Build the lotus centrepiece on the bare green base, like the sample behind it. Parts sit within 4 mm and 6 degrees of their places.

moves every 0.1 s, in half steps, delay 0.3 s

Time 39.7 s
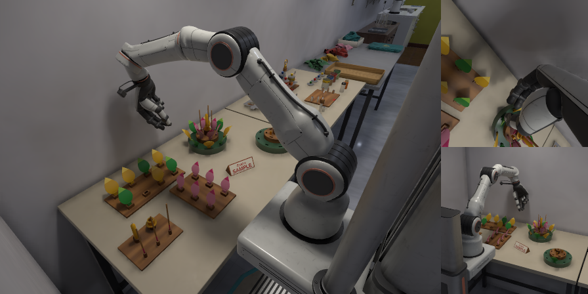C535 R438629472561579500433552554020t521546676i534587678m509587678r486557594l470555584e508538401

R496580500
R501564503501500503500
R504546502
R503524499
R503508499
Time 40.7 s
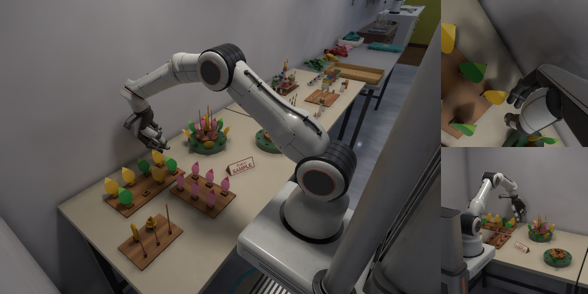C535 R434657472560580505428551548020t521545676i534587678m509587678r486557594l470555584e501548404

hold
hold
hold
R493500483
R486502467
R478502457
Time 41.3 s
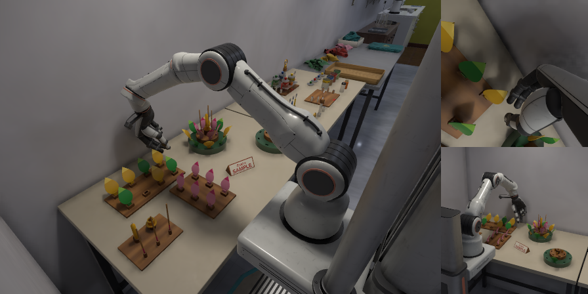C535 R434657472560580505428551548020t521545676i534587678m509587678r486557594l470555584e501548405

R475502457t500502500i500497500m500498500
R478502461t500504500i500494500m500495500
R485502469
R493502483t500504500i500494499m500495500
R500500496t500503500i500494499m500495500
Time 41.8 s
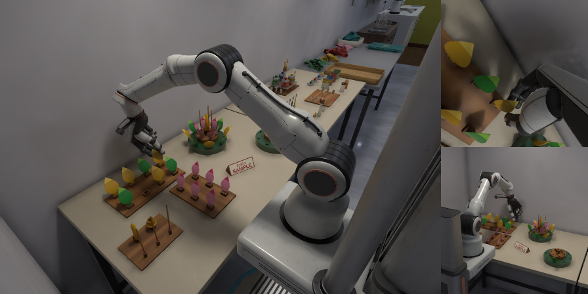C535 R429658463560580505428551548018t521546676i534586678m509586678r486557594l470555584e499548401

R503498499t500503500i500495500m500495500
Rt500503500i500496500m500495500
Rt500503500i500496500m500495500
Rt500503500m500496500
Rt500499500i500499500m500499500
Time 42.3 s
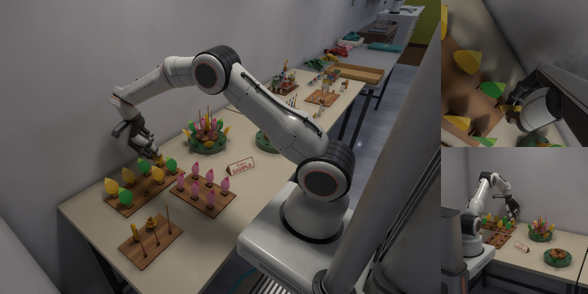C535 R427658460560580505428551548004t521552676i534577678m509578678r486557594l470555584e498548399

Rt500504499i499499499m500499499r500500499
Rt501509497i499497499m500497498r500500496l500501497
Rt501513496i499496498m499495497l501501496
R502496501i499495498r500500496
R502484501i499494498m499495498r500500496l501501496
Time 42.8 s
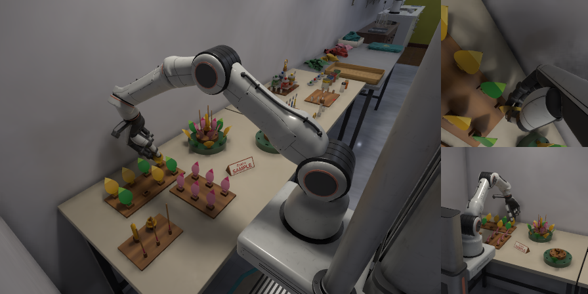C535 R427658460560580505428551548000t521553676i534575678m509575678r486557593l470555584e498548399

R503470499r500500496
R503452499r500501496l500501497
R503440499r500501496l500501497
R506422501
R513410505i498495498r499501496l500501497
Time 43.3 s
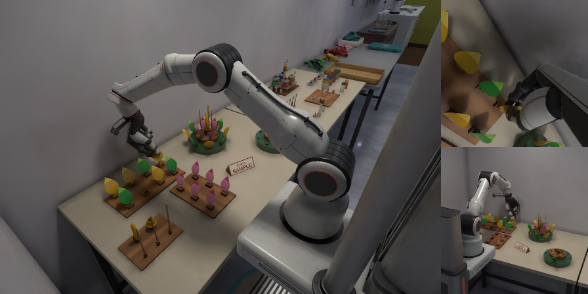C535 R427654460560580505428551548000t521555676i534574678m508574678r486557587l470557578e498547399

R525404509500504500500
R539406512498506499500r499501497l500501497
R561416517498510499500
R579428521500512500500r500502498
R597448526500514500500
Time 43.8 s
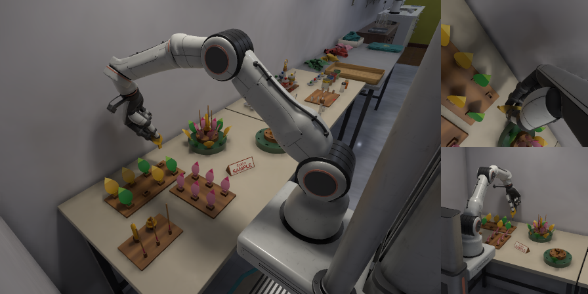C535 R430632461559580505428550549000t521555676i533574678m508574678r486558582l469559574e504539397

R607466529500516500500
R616484534500518500500
R617494535501518498500
R616500537501518498500
R615500540503518499500
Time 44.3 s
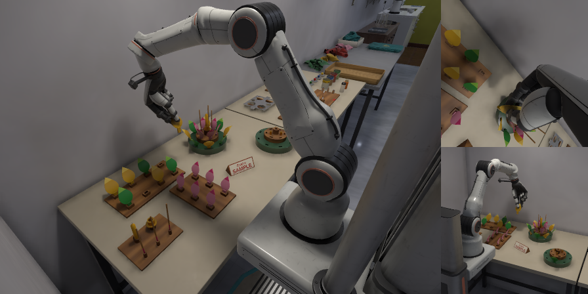C535 R454618467558581497434549557000t521555676i533574678m508574678r486560580l469559572e520525394

R616498545502518501500
R613498546500518500500
R612498550501518498500
R609498555503516499500
R609498560503516499500
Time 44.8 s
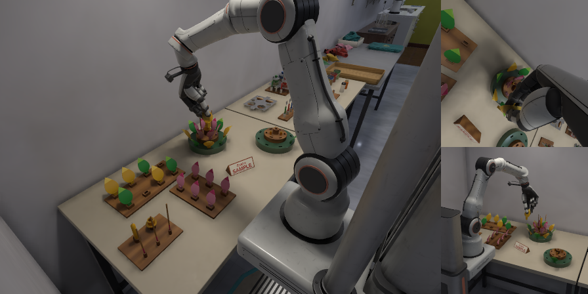C535 R485618478556582488444548568000t521555676i533574678m508574678r486560580l469559572e535518393

R605498562503518499500
R602500568503518499500
R598498572503518499500
R596498575503516499500
R591498580504516497500
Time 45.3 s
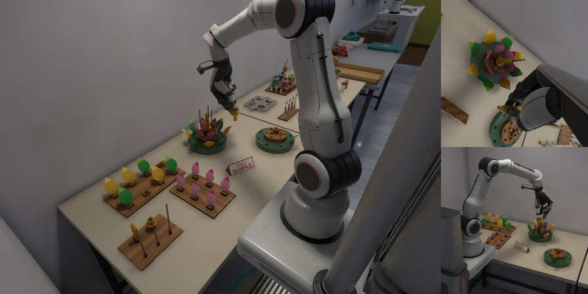C535 R513618494553583479457547577000t521555676i533574678m508574678r486560580l469559572e544517397

R589500581504516497500
R586502582503516499500
R582510580504516500500
R578522575504514500500
R569540566503512499500
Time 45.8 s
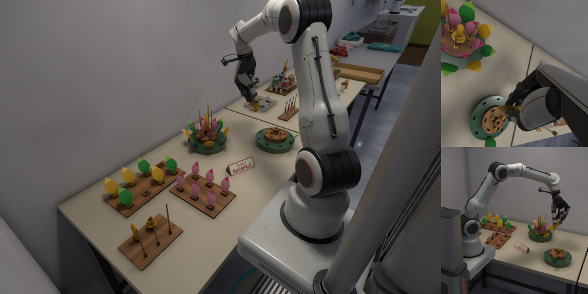C535 R538618515549583472470546584000t521555676i533574678m508574678r486560580l469559572e549522409

R559556556504512497500
R546570542504508497500
R532578530503504499500
R517580518503502499500
R507576508
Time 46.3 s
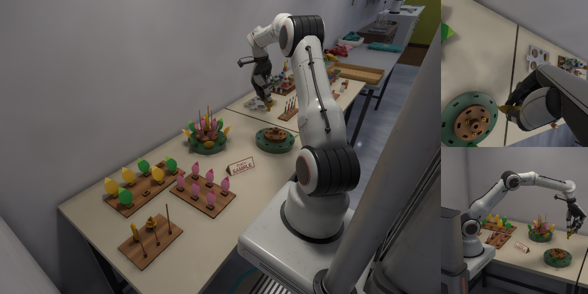C535 R557628533544583467481545587000t521555676i533574678m508574678r486560580l469559572e553535426

R502562501504500500500
R498544499
R496522498
hold
R499498497
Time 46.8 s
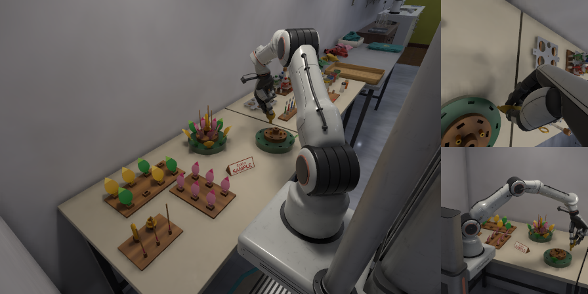C535 R561647537544583466483544588000t521555676i533574678m508574678r486560580l469559572e555544434

hold
R501498498500500500500
hold
R500498496
R498498490
R498498487
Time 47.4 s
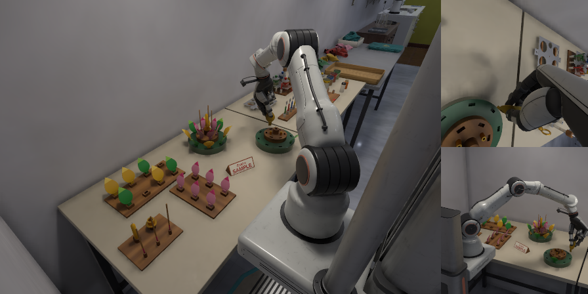C535 R560649537544584467483544588000t521555676i533574678m508574678r486560580l469559572e555545434

R496498486t500510497i499494498r499502499
R497498485
R499498486
R499498488
R498500487500498500500
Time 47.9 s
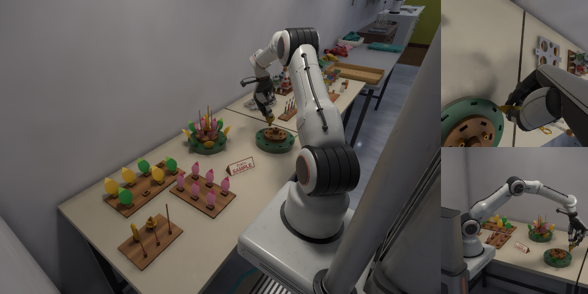C535 R560650535544584467483544588000t521555676i533574678m508574678r486560579l469559572e554543433

R499502488
R501502494
R504504497
R504504500
R505506498
